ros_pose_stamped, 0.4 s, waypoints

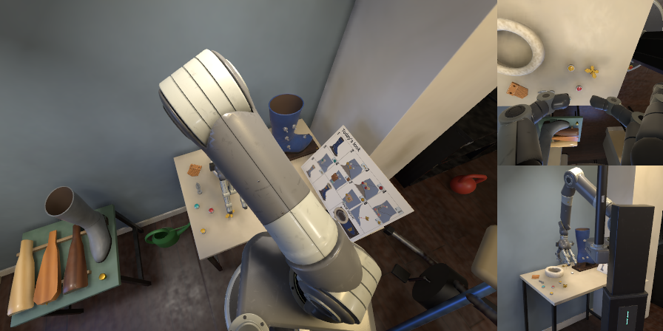R 404 289 180, -14 8 -99, -88 -46 9, 32, tips 0 -29 158, 30 124 157, 0 27 160, -30 124 157. Base. Head 5 59. Camera 3 163 1004, 52 4 -85, 9 -100 0
pose: {position: {x: 0.4042, y: 0.2885, z: 0.1801}, orientation: {x: 0.851, y: -0.519, z: -0.082, w: 0.002}}
gripper: {position: 0.0325}
thumb: {thumb_x: 0.0000, thumb_y: -0.0291, thumb_z: 0.1582}
index: {index_x: 0.0303, index_y: 0.1244, index_z: 0.1573}
middle: {middle_x: 0.0000, middle_y: 0.0267, middle_z: 0.1599}
ring: {ring_x: -0.0303, ring_y: 0.1244, ring_z: 0.1573}
base: {forward: 0.0000, left: 0.0000, turn_left: 0.000}
head: {pan: 0.087, tilt: 1.028}

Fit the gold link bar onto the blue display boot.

pose: {position: {x: 0.4069, y: 0.2883, z: 0.1789}, orientation: {x: 0.851, y: -0.519, z: -0.084, w: 0.004}}
gripper: {position: 0.0322}
thumb: {thumb_x: 0.0000, thumb_y: -0.0293, thumb_z: 0.1581}
index: {index_x: 0.0303, index_y: 0.1243, index_z: 0.1573}
middle: {middle_x: 0.0000, middle_y: 0.0270, middle_z: 0.1605}
ring: {ring_x: -0.0303, ring_y: 0.1243, ring_z: 0.1573}
base: {forward: 0.0870, left: 0.0000, turn_left: 0.000}
